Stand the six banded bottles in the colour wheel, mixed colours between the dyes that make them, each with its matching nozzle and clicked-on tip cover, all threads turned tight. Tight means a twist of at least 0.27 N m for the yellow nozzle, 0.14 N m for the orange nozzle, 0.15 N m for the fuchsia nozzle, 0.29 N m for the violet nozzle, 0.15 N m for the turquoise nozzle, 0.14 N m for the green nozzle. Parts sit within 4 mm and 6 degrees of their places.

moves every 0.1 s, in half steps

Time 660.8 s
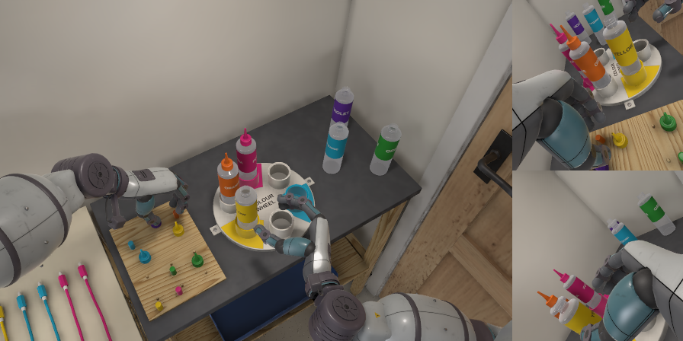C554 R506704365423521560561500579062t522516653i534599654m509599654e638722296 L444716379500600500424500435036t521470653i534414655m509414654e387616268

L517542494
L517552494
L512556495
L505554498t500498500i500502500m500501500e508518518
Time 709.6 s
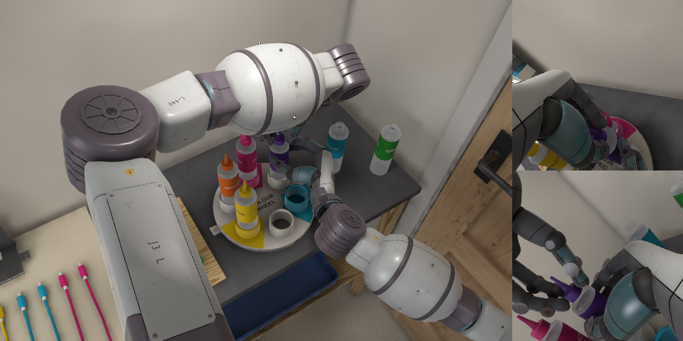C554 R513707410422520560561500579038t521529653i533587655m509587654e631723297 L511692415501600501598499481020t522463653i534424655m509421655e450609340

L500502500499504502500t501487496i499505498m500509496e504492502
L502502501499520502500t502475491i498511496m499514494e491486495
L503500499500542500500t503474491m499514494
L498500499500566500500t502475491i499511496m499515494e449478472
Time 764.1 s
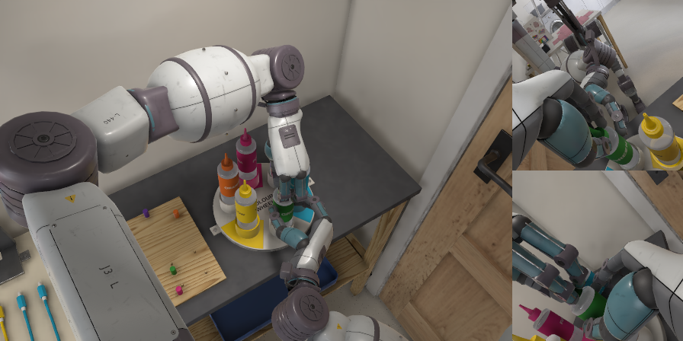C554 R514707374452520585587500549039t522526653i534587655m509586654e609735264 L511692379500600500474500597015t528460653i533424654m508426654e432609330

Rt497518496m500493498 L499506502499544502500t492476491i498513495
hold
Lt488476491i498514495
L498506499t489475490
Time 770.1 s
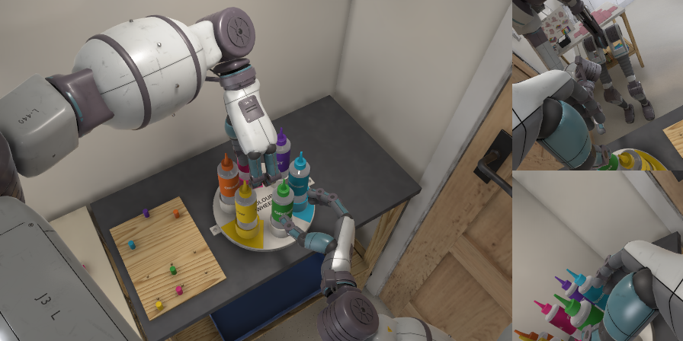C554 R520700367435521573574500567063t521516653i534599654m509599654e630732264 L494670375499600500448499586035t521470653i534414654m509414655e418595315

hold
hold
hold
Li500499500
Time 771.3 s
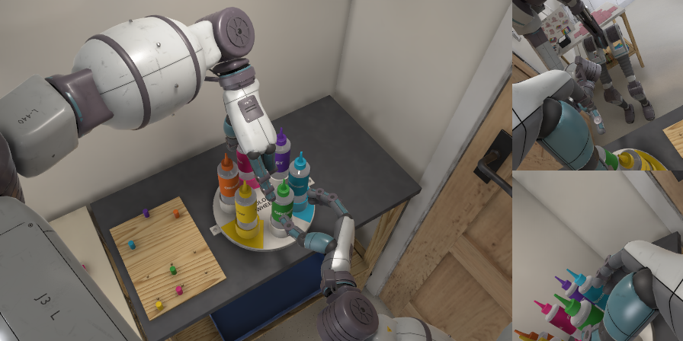C554 R520700367435521573575500567063t521516653i534599654m509599654e630732264 L494670375499600500448500586085t521514652i522371653m508446595e418596315

L498502499500498500500t500497501i499502501
L492508493500494500500t500494502i499506502m500500499
L483518489500486500500t500490501i499509501
L470532479500476500500t500489501i500510501
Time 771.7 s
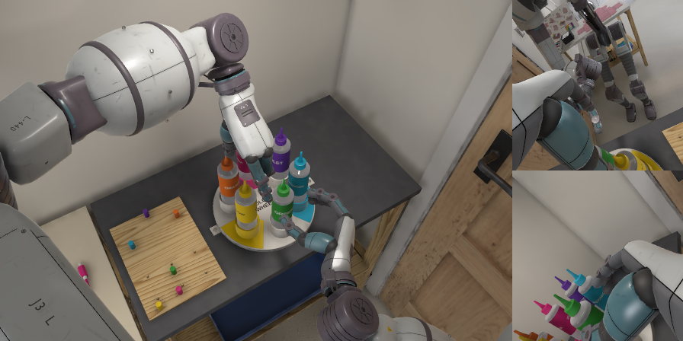C554 R521700367435521573574500567063t521516653i534599654m509599654e630732265 L492672374499600500443499582073t521506654i521380655m508446593e416596313

L463542473500466500500t500489500i500510500e451518448
L455548466500462500500t500490500i500510500e445518438
L453548465501460498500t500490500i500510500e443520430
L453550465501460498500t500490500i500510500e445524429
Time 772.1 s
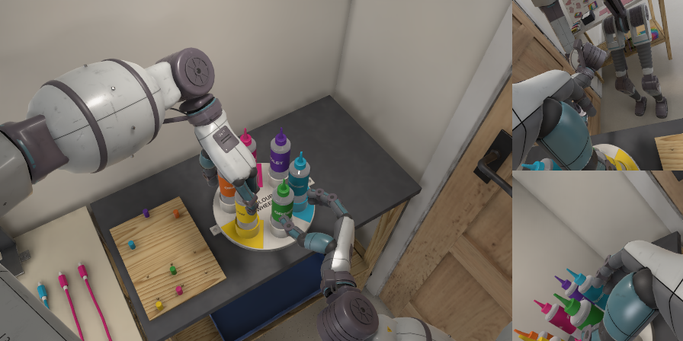C554 R520700367435521573574500567063t521516653i534599654m509599654e630732264 L483682367499600500423499564054t521493654i521392655m508446593e405600302

L454548468500458500500t500490500i500511500e449520426
L455550466498458499500t500491500i500511500e454524429
L455550466498460499500t500491500i500511500e454524422
L453552465500460500500t500491500i501511500e459526425
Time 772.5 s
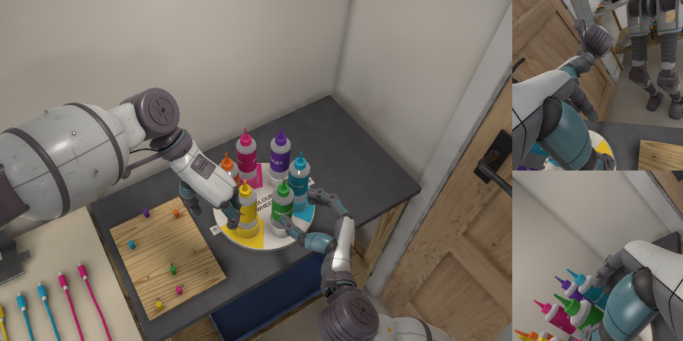C554 R520700367435521573574500567063t521516653i534599654m509599654e630732264 L474692360499600499408500539035t521482654i521406655m508446593e396605287

L455548466500460500500t500491500i501511500e460522419
L455550466501460498500t500491500i501511500e465522422
L455550466501460498500t500490500i501506500e467520418
L453552465500460500500t500489500i501506500e470520417
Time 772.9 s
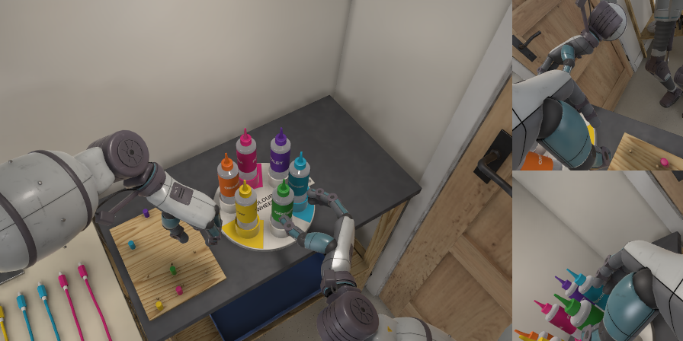C554 R520700367435521573574500567063t521516653i534599654m509599654e630732264 L464703353500600499401500512019t521470654i523417655m508446593e389609272

L453550465500458500500t500498499m500500499e475522420
L455550466502458501500t500500499i500501500e478520419
L455550466502460501500t500498500i500501500e482518421
L457548467500462500500t500498500i500503500
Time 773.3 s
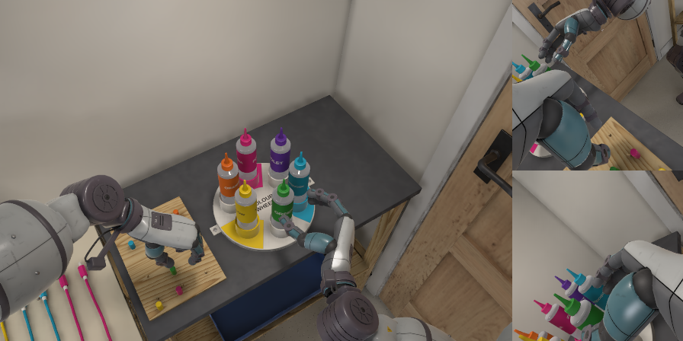C554 R520700367435521573574500567063t521516653i534599654m509599654e630732264 L455713347500600499401500483014t521467653i523420655m508446592e384614256

L461542472500466500500t501494499i501507498m500500498
L471534477500474500500t500499500i500501500m500500501
L483520486502484501500t500499500i500500499m500500501
L491508495502492501500t500496499i500503499m500500499
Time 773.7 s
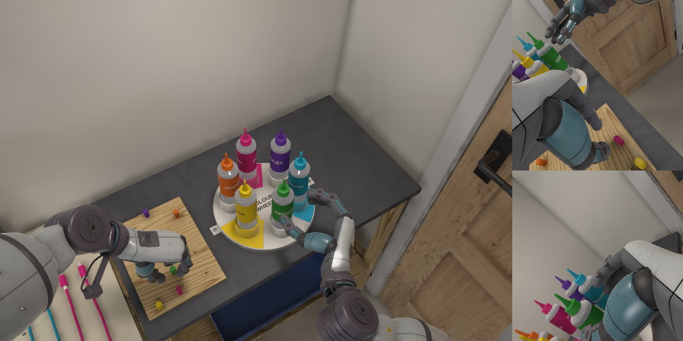C554 R520700367435521573574500567063t521516653i534599654m509599654e630732264 L450719342500600499406500467010t522464653i524423654m508446593e382616245

Lt500499500i500498500m500499500
Lt500499500i500499501
Lt500496499i500503499m500500498
Lt501490498i501509498m500500496
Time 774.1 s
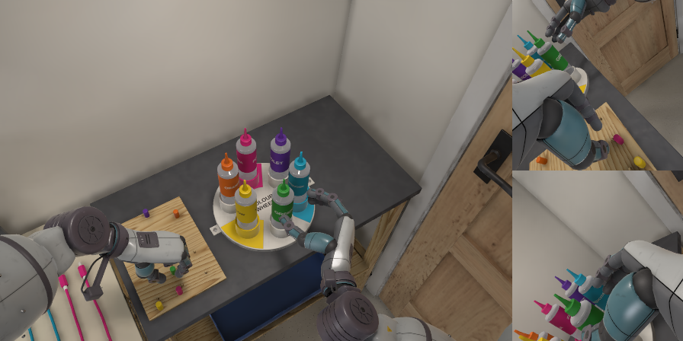C554 R520700367435521573575500567063t521516653i534599654m509599654e630732264 L450719343500600500406500466005t522461652i524425654m509445591e382616245

L501506498t499501501i499497501m500500501
L505514496
L508528490t499506502m500500503
L511542488
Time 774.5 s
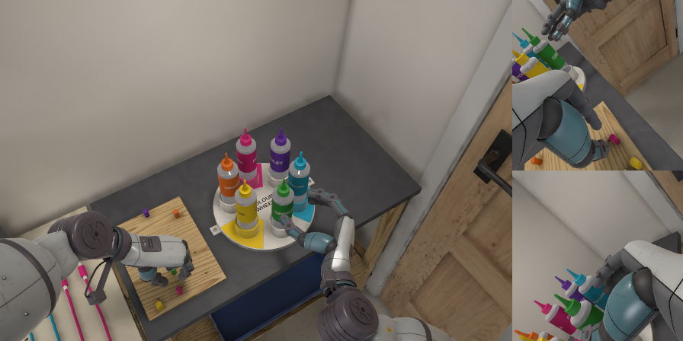C554 R520700367435521573575500567063t521516653i534599654m509599654e630732264 L451723341500600499406500467009t521462653i523421655m509445593e382617245

L510546490t500501500
L506542494
L501532498
L499528497
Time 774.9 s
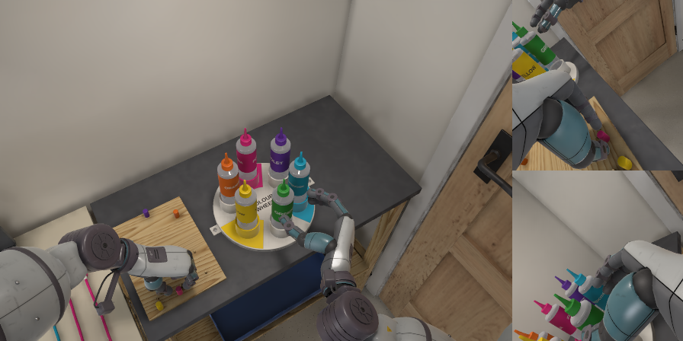C554 R520700367435521573575500567063t521516653i534599654m509599654e630732264 L452731340500600499406500467010t521463653i523421655m509445593e383619248

L500516500
hold
hold
L501500498t500498500i500502500
Lt501495500i501505500
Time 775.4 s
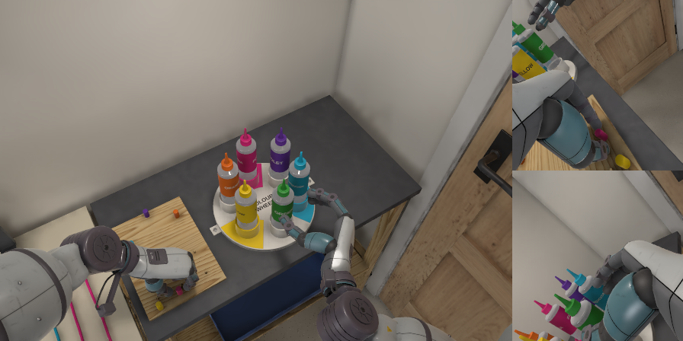C554 R520700367435521573575500567063t521516653i534599654m509599654e630732264 L452732340500600500406500467009t521463653i523421655m509445593e383620249

Lt500494500i501506500
Lt500495500i501506500
Lt500495500i501506500
Lt500499499i500502499
